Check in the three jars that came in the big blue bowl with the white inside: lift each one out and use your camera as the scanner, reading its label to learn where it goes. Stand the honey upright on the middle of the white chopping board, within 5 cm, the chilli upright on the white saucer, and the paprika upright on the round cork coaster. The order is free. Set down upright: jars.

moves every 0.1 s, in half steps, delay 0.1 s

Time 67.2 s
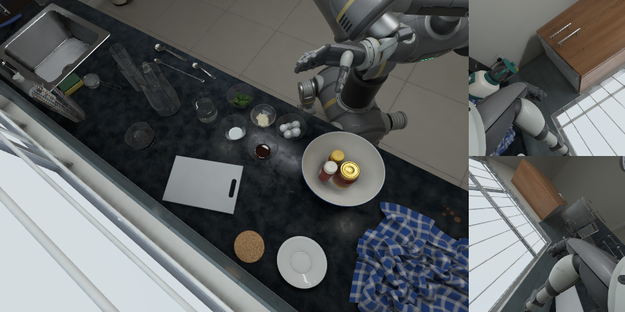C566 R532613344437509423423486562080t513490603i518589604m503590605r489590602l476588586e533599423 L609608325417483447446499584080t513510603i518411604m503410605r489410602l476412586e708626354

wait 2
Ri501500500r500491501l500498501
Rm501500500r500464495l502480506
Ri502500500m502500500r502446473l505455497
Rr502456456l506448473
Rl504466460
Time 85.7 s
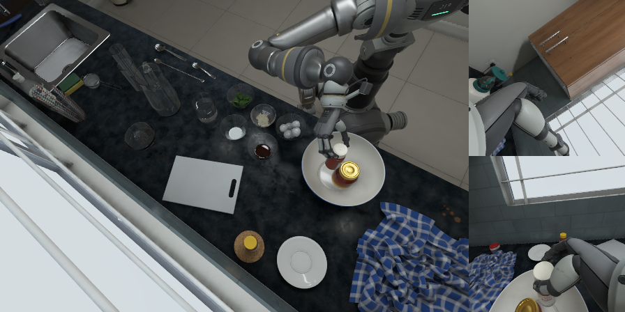C566 R550657319544569443421500439033t513515605i520560605m505561605r492534548l482534544e503665413 L609586325417483447446499584080t513510603i518411604m503410605r489410602l476412586e705623365

R506474499
R502490500
R500500500500500500500
hold
hold
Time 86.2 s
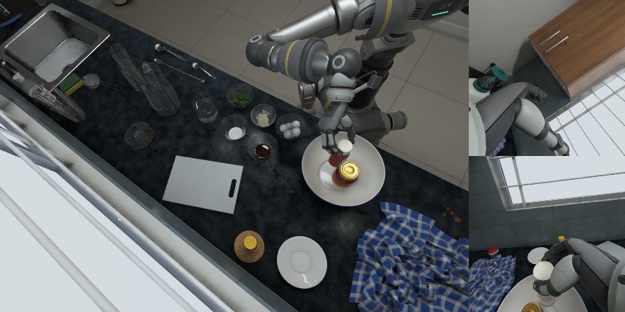C566 R551653319542569441419500442033t513515605i520560605m505561605r491535547l482535543e501657410 L609586325417483447446499584080t513510603i518411604m503410605r489410602l476412586e705623365

R494502483500502500500
R485508462500504500500
R479512443500508500500
R473514430500510500500
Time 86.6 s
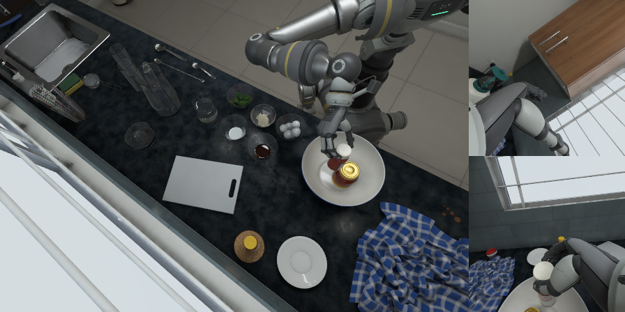C566 R550654315541569441418500443033t513515605i520560605m505561605r491535547l482535543e501653409 L609586325417483447446499584080t513510603i518411604m503410605r489410602l476412586e705623365

R467516419500514500500e505354470
R464520414500518500500e524344453
R465522410500520500500
R468522407500518500500
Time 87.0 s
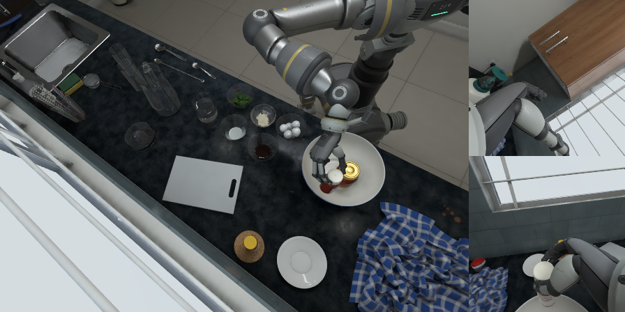C566 R542657298535570437412500452033t513515605i520560605m505561605r491535547l482535543e502626402 L609586325417483447446499584080t513510603i518411604m503410605r489410602l476412586e705623365

R466520405500520500500
R466520405500520500500
R466522407500518500500
R467524409498518500500
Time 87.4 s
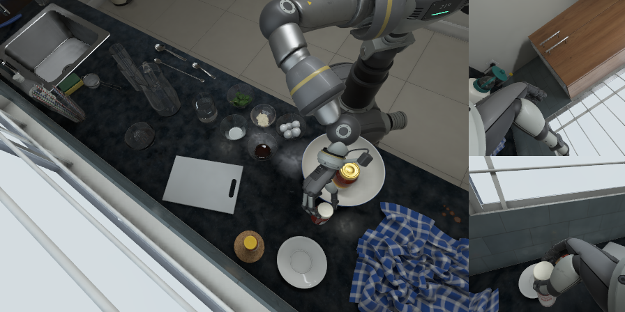C566 R536661280526570433407500463033t513515605i520560605m505561605r491535547l482535543e515610385 L609586325417483447446499584080t513510603i518411604m503410605r489410602l476412586e705623365

R467530411498518500500
R468542415500514500500
R472560431500510500500
R480576449
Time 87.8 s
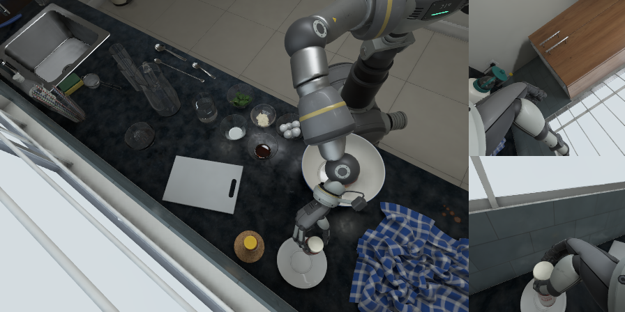C566 R527669258517569430403500476033t513515605i520560605m505561605r491535547l482535543e529612367 L610586325417483447446499584080t513510603i518411604m503410605r489410602l476412586e705622365

R487578472
R493568489500502500500
R498552499t500516497m501491498r500501500
R498538500
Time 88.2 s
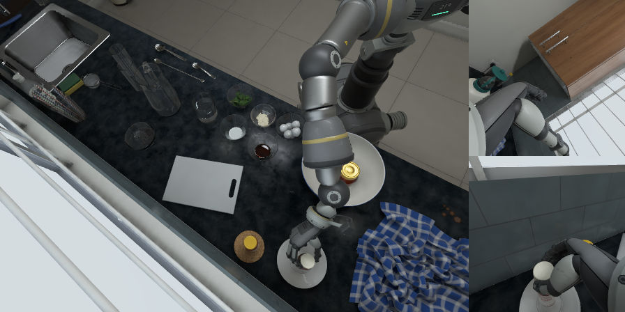C566 R524684251515569430402500478033t513515605i520560605m505561605r491535547l482535543e536622358 L609586325417483447446499584080t513510603i518411604m503410605r489410602l476412586e705622365

R498524500
R500514500
hold
Rt503516497
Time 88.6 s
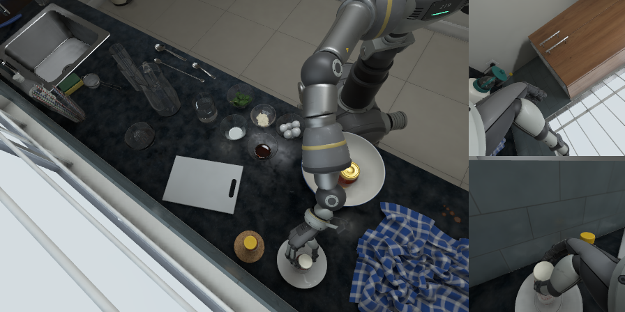C566 R524690251515569430402500479033t511515604i520560605m506562606r491536547l482535543e537626357 L609586325417483447446499584080t513510603i518411604m503410605r489410602l476412586e705622365

hold
hold
R500502500t501508499i499496500m500495499
R500502498t499500500i499500500m499500500
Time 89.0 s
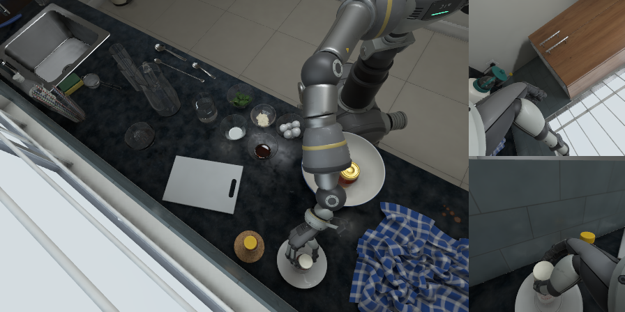C566 R524690251515569430402500479033t512515605i520560605m506562606r491536547l482535543e537626357 L609586325417483447446499584080t513510603i518411604m503410605r489410602l476412586e705623365

Ri500501500m500501500
Rt499499500
Ri500501500m500501500
Rt500499500i500501500m500501500
Rt500495500i500505500m500505500
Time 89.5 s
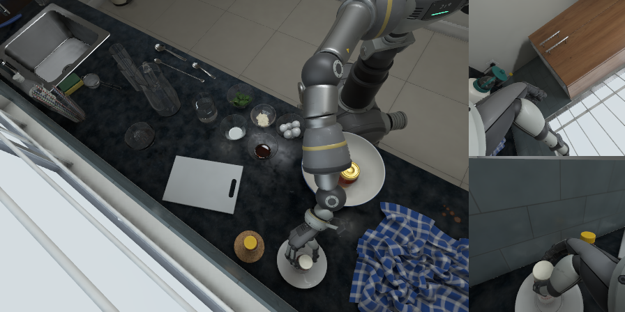C566 R524691250515569430402500479037t512513605i520562605m506564606r491536547l482535543e537626356 L609586325417483447446499584080t513510603i518411604m503410605r489410602l476412586e705623365

Rt500493500i500508500m500508500r500499504l500498502
Rt501493500i500509500m500509500r500499503l500498504
Rr500498504l500499503
Rm499502500r500499504l500500502
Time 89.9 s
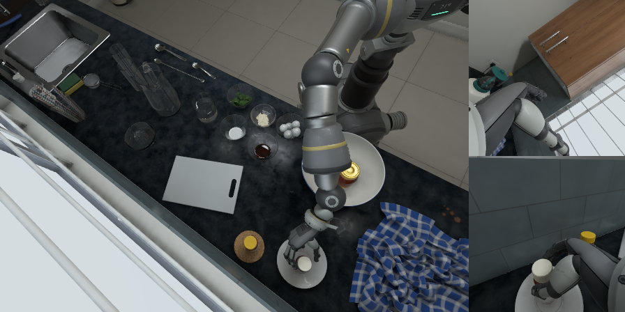C566 R524691250515569430402500479048t512508605i520568606m506570606r492535549l482534544e537626356 L609586325417483447446499584080t513510603i518411604m503410605r489410602l476412586e705623365

R500494502r500499504l501500501
R498476511i500501500r500500504l501500501e481486515
R497456523m500500499r500500502l500500501
R501440541l500500501
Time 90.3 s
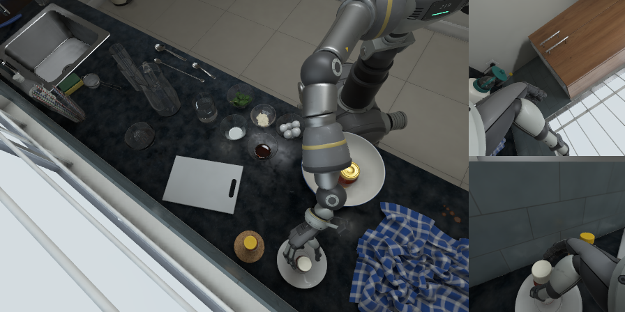C566 R524689251515569430402500479055t513505605i520573605m505573606r492534554l482533547e536625358 L610586325417483447446499584080t513510603i518411604m503410605r489410602l476412586e705623365

R514436558l500500501
R534452574500502500500l500500501
R549474585502506500500t500497500i500503500m500503500l500500501
R560490589502506500500t500494500i500506500m500506500l500500501
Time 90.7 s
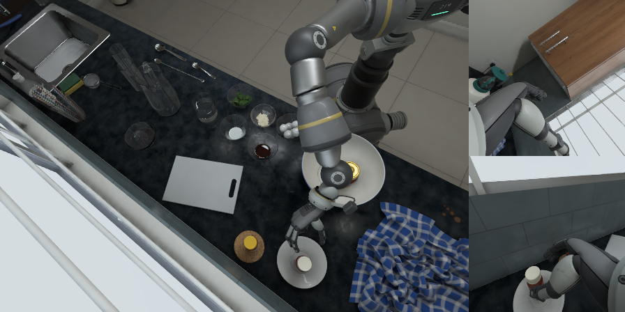C566 R527676263515569429402499479055t513505605i520573606m505573605r492534555l482533548e526615368 L609586326417483447446499584080t513510603i518411604m503410605r489410602l476412586e705623365

R564500590502508500500t500492500i500508500m500508500l500500501
R564502590502508500500i500506500e481492523
R564502588500508500500l501500501
R564502588500508500500
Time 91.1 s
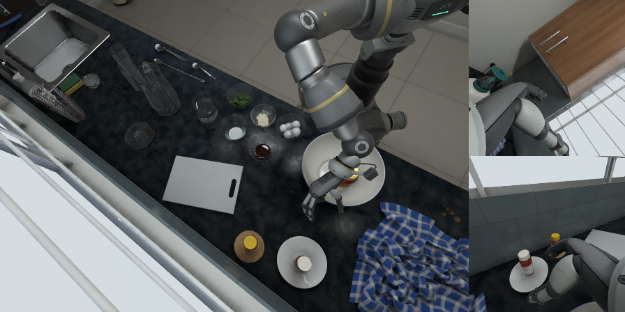C566 R540675283511570429401500485070t513498605i520581606m505581605r492534555l482533549e521611376 L609586325417483447446499584080t513510603i518411604m503410605r489410602l476412586e705623365

R566502587502508500500m500501500
R566502587502508500500
R564504588502508500500
R557510585502506501500
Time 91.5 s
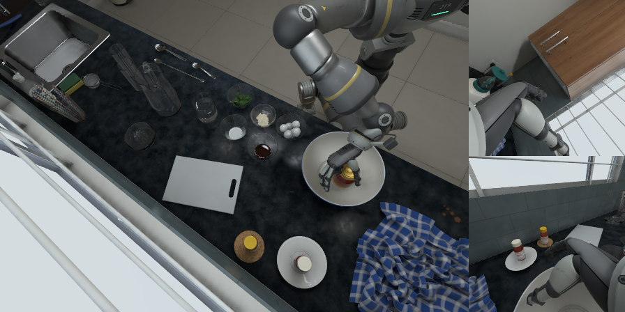C566 R554675302507570429400500491072t513497605i520582606m505582605r492534555l482533550e521608377 L609586325417483447446499584080t513510603i518411604m503410605r489410602l476412586e705623365

R545516578502504501500
R529522561
R514524542e503512487
R505516521
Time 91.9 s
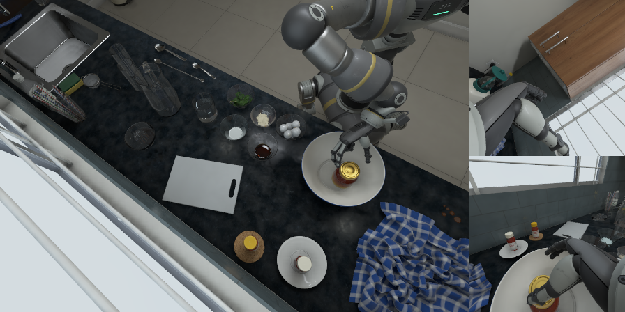C566 R564678319504570429400499494073t513497605i520582606m505582605r492534555l482533550e525606373 L610586325417483447446499584080t513510603i518411604m503410605r489410602l476412586e705623365

hold
hold
R500502498
R502514489
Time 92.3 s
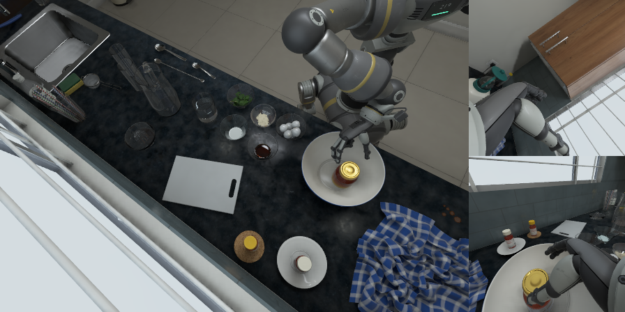C566 R565680321504571429400500494073t513497605i520582606m505582605r492534555l482533550e525608373 L610586325417483447446499584080t513510603i518411604m503410605r489410602l476412586e705623365

R502528481
R503538479
R503540479t500501500i500499500m500498500
R503534485t500504500i500496500m500494500
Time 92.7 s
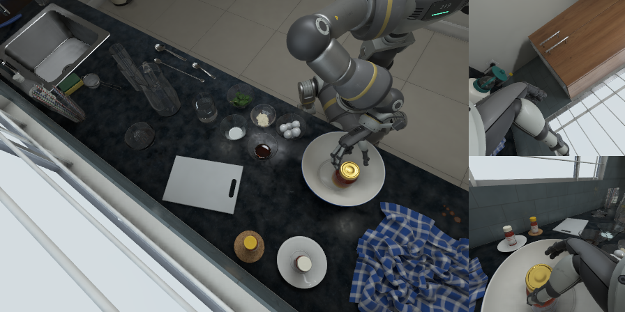C566 R565687318504571429400500494073t513497605i520582606m505582605r492534555l482533550e528610369 L609586325417483447446499584080t513510603i518411604m503410605r489410602l476412586e705623365

R502526491t500508500i500492500m500491500
R499514496t500510500i500490500m500489500
R500506498t500510500i500489500m500489501
Rt500510500i500489500m500501500
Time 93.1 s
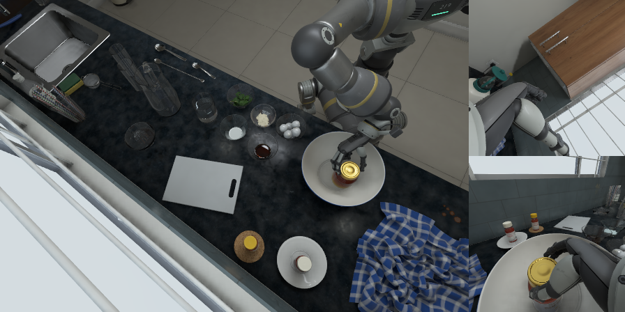C566 R565691316504571429400500494056t513505605i520573606m505573605r492534555l482533550e531612365 L609586325417483447446499584080t513510603i518411604m503410605r489410602l476412586e705623365

Rt500504500i500499500m500498500
Rt501514499i499496499m500493498r500500498l500500498
Rt501523497i498490499m500487497
Rt501525496i498487499m500486497r500500497
Rt501526496i499485499m500484497l501500498
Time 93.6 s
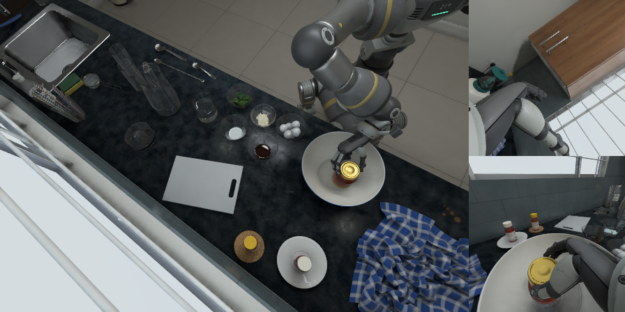C566 R565691316504571429400500494053t513507605i520573605m505573605r492534554l482533548e531613365 L609586325417483447446499584080t513510603i518411604m503410605r489410602l476412586e705623365

Rr500500498
Rr500500498l501500498
R500496502r500500498l500500498
R500484500
R500466500t502527495r500500498l500500498
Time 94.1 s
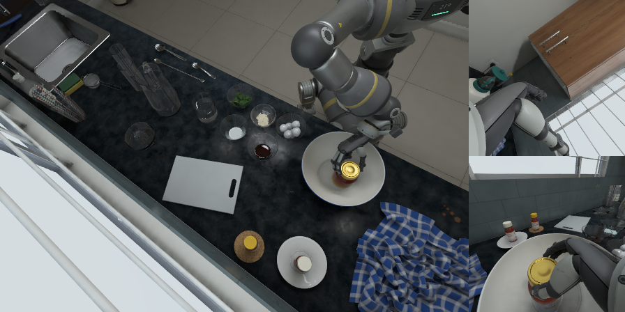C566 R565691316504571430400500494052t512507605i521571605m506572605r492533551l483533545e530612365 L609586325417483447446499584080t513510603i518411604m503410605r489410602l476412586e705623365

R500444500
R500426502500496500500
R500412500500488500500t505527495i498487499r500501499l500501499e462470556
R498404499500482500500
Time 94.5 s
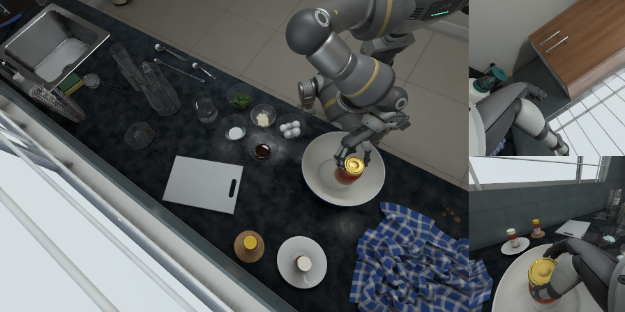C566 R565678316506571430400500491052t511507605i520571605m505572605r492533549l482533544e528607371 L609586325417483447446499584080t513510603i518411604m503410605r489410602l476412586e705623365

R492402494498482500500
R489406486498484500500
R486416476500486500500r500501499l500501499
R483428471500488500500
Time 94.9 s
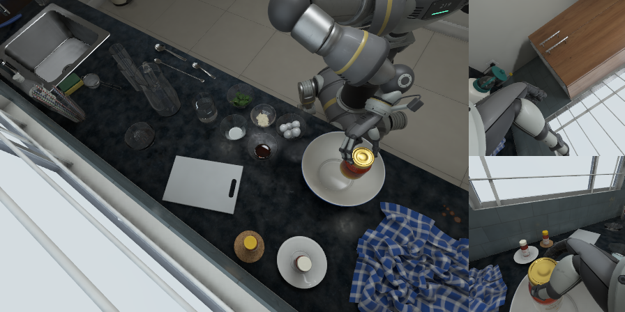C566 R564658313515571431402500478052t512507604i520571605m505572605r492534548l482534543e518602385 L609586325417483447446499584080t513510603i518411604m503410605r489410602l476412586e705622365

R484442475500490500500
R488458482500494500500
R494476491r499501499
hold
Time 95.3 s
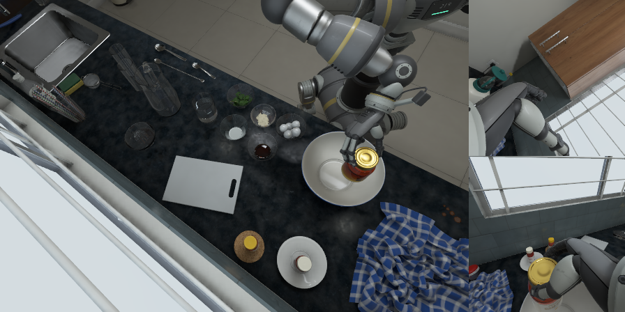C566 R561648309519571432404500473052t512507604i520571605m505572605r492535548l482535543e515602392 L609586325417483447446499584080t513510603i518411604m503410605r489410602l476412586e705622365

hold
R500498500
R496498501
R480502503500504500500
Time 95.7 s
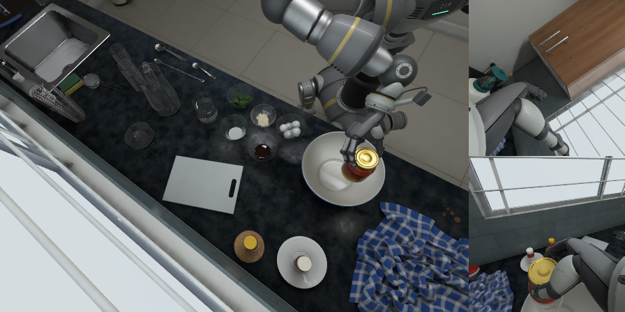C566 R561647308519571432404500473052t513507604i520571605m505572605r491536547l482535542e515602392 L609586325417483447446499584080t513510603i518411604m503410605r489410602l476412586e705622365

R458506506500508500500e477534516
R434510507498514500500
R417512507498520500500
R405514508500524500500
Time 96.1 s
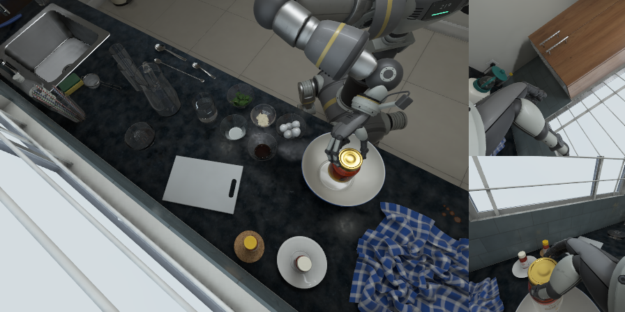C566 R550650309514571431402500480052t513507604i520571605m505572605r491536547l482535542e510608395 L609586325417483447446499584080t513510603i518411604m503410605r489410602l476412586e705623365

R399516509500528500500
R396518510500532500500
R395518508500536500500
R397516508500536500500e487560513
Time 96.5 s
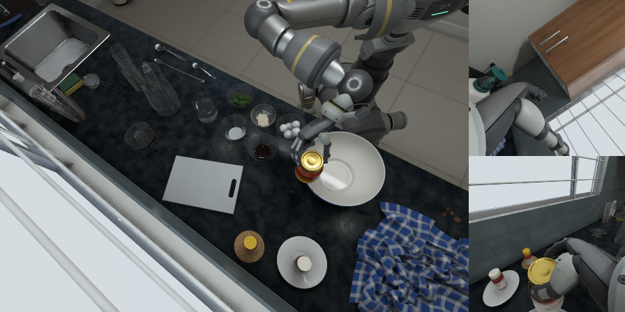C566 R530653310501571429400500499052t513507604i520571605m505572605r491536547l482535542e503622402 L609586325417483447446499584080t513510603i518411604m503410605r489410602l476412586e705622365

R397516508500538500500e490556511
R395516508500538502500e494542508
R395516508499538502500
R397516510498538500500
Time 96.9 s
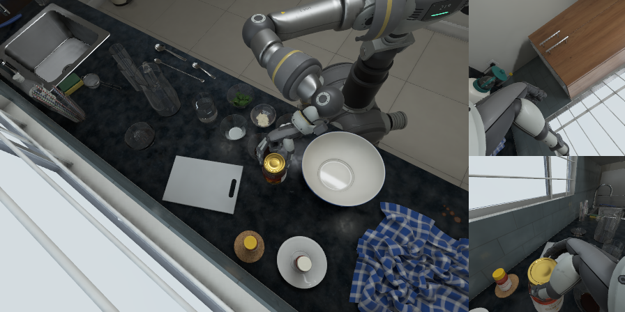C566 R503658312479571433404500529052t513507604i520571605m505572605r491536547l482535542e501634405 L609586325417483447446499584080t513510603i518411604m503410605r489410602l476412586e705623365

R397516508500538500500
R397516506500536500500
R397514508500536502500
R397516508500534502500
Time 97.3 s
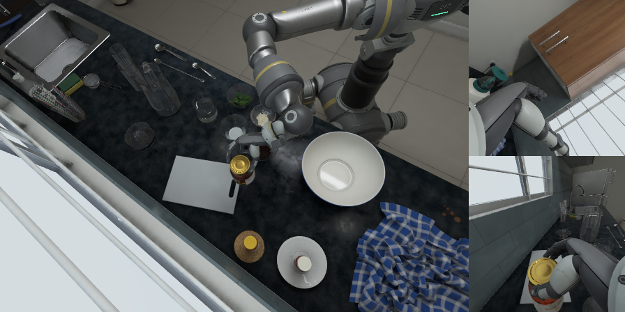C566 R480662314462571441416500555052t513507604i520571605m505572605r491536547l482535542e501632404 L609586325417483447446499584080t513510603i518411604m503410605r489410602l476412586e705623365

R397516506500532500500
R399520505500530500500
R403526506500526500500
R413548506500520500500
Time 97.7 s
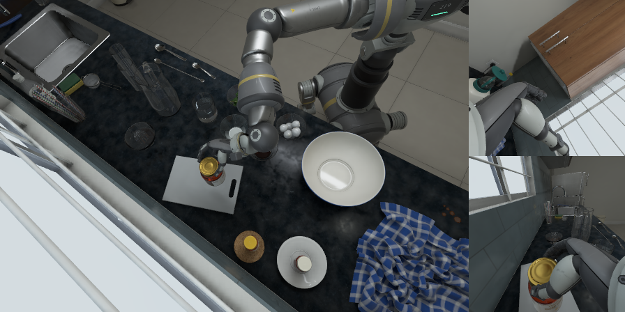C566 R457667315448571452431500573052t512507604i520571605m505572605r491536547l482535542e504623397 L609586325417483447446499584080t513510603i518411604m503410605r489410602l476412586e705623365

R430566506500512500500
R456576504500506500500
R480574503
R495558503
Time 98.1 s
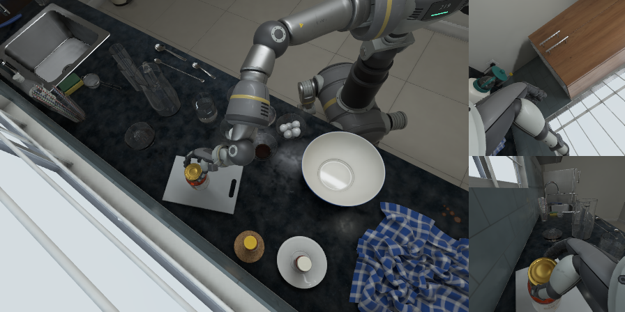C566 R443682316445571456438500578052t513507604i520571605m505572605r491536547l482535542e509625387 L609586325417483447446499584080t513510603i518411604m503410605r489410602l476412586e705623365

R499542504e502520491
R500524502
R502514501
hold
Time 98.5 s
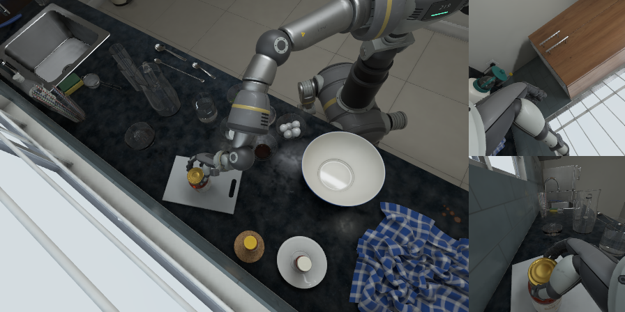C566 R443691316445571456437500578052t513507604i520571605m505572605r491536547l482535542e510629384 L609586325417483447446499584080t513510603i518411604m503410605r489410602l476412586e705623365

R502500501
hold
hold
hold
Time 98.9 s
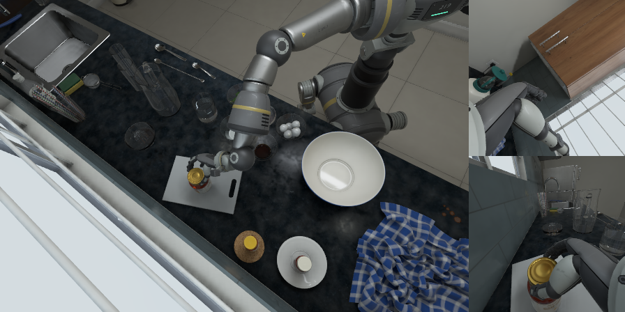C566 R443691316445571456437500578052t514507605i520571605m505571605r491536547l482535542e510630383 L609586325417483447446499584080t513510603i518411604m503410605r489410602l476412586e705623365

hold
R498502500t500517499i500492500m499491499
R498502499t500503500i500499500m500499500
Rt499500500i500501500m500501500
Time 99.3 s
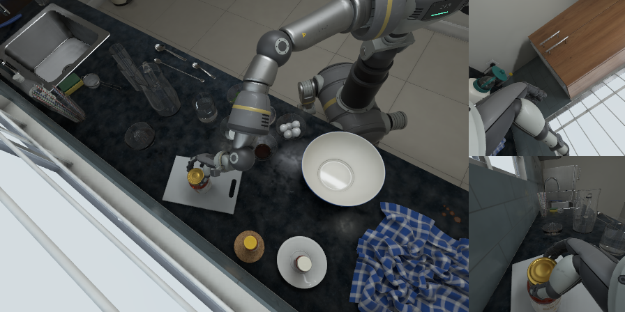C566 R443691316445571456437500578053t515506605i520572605m505571605r491536547l482535542e510630383 L609586325417483447446499584080t513510603i518411604m503410605r489410602l476412586e705623365

R498500500t499500500
Ri500501500m500501500
Rt500501500i500502500m500502500
Rt500498500i500504500m500504500
Rt499493500i500507500m500507500r500498502l500499501
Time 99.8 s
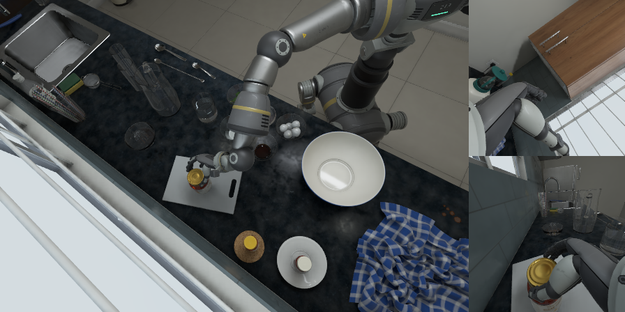C566 R443691316445571456437500578057t514503605i520573605m505573605r491536547l482535542e510630383 L609586325417483447446499584080t513510603i518411604m503410605r489410602l476412586e705623365

Rt499490499i500510500m500510500r500498505l500498504
R502496501t499489499i500511500m500511500r500499504l500499503
R507482504t499491499i500509499m500510500r500500503l501499505
R515466511r500500502
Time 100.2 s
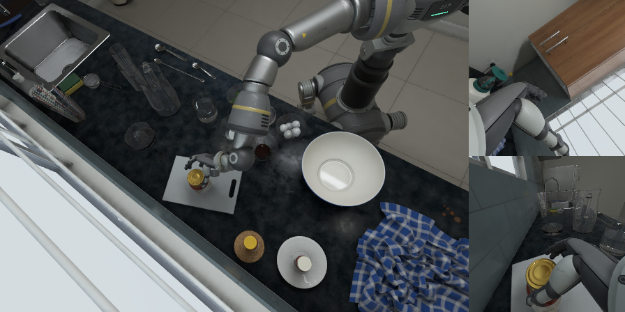C566 R443691316445571456438500578074t513496604i520582606m505582605r491534550l482534545e510630383 L609586325417483447446499584080t513510603i518411604m503410605r489410602l476412586e705623365

R522446515t500499500l501499503
R530432516r500500502
R541424509l500500502
R548424501r500500502e489490531
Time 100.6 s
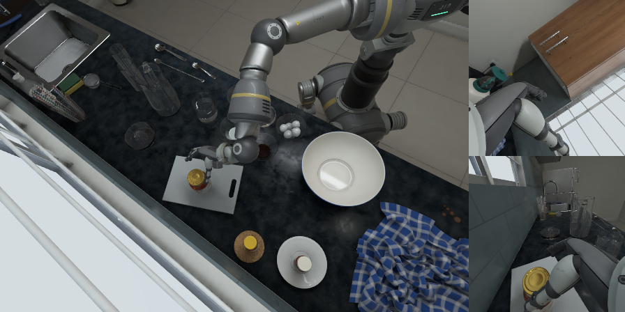C566 R448680319445571456437500578080t513489603i520589604m505589605r491534553l482533549e506626392 L609586325417483447446499584080t513510603i518411604m503410605r489410602l476412586e705623365

R550432493r500500502e497486515
R546444487e504482499
R538456487e507480494
R526470490
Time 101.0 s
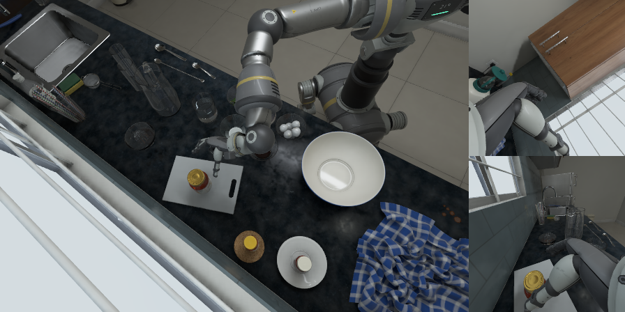C566 R458665318445571456437500578080t513489603i520589604m505589605r491534555l482533550e505623396 L609586325417483447446499584080t513510603i518411604m503410605r489410602l476412586e705623365

R515482494
hold
hold
hold
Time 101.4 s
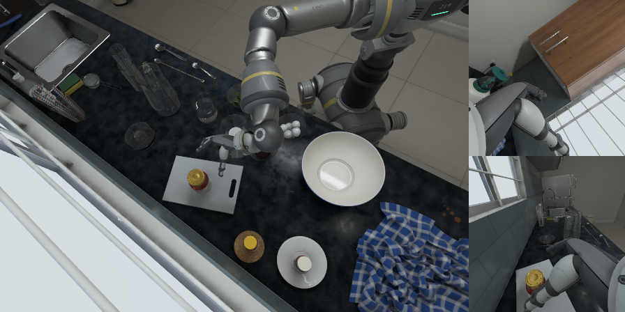C566 R462661317445571456438500578080t513489603i520589604m505589605r491534555l482533550e506620395 L609586325417483447446499584080t513510603i518411604m503410605r489410602l476412586e705623365

hold
hold
hold
hold
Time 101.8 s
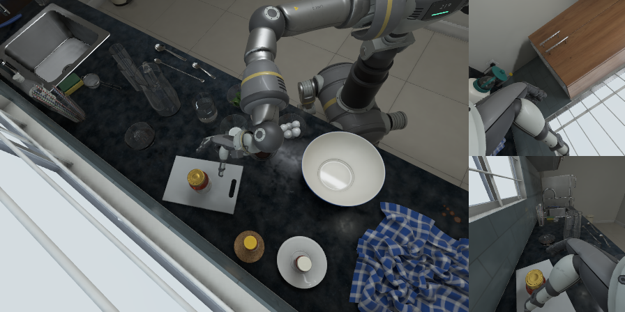C566 R462661317445571456438500578080t513489603i520589604m505589605r491534555l482533550e506620395 L609586325417483447446499584080t513510603i518411604m503410605r489410602l476412586e705623365

hold
hold
hold
hold
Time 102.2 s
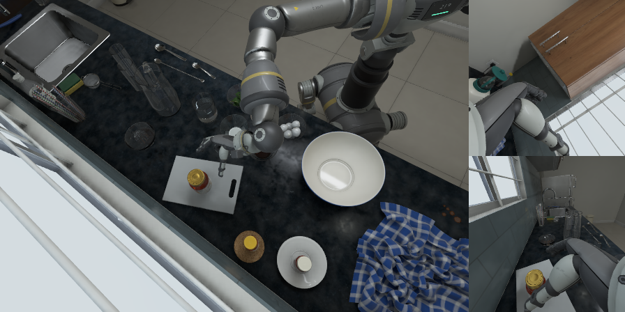C566 R462661317445571456438500578080t513489603i520589604m505589605r491534555l482533550e506620395 L609586325417483447446499584080t513510603i518411604m503410605r489410602l476412586e705623365

done
